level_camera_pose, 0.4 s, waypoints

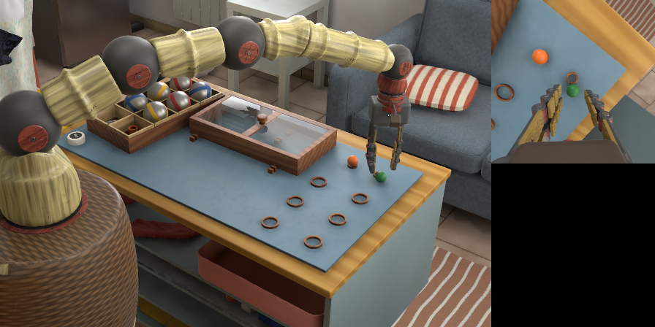R 342 977 1519, 0 100 1, 100 0 2, 43. Base. Camera 1045, 0 54 84, 100 0 0
R586744630500600501600500502043 B500500500

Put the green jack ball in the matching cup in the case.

R586751630500600500600500502043
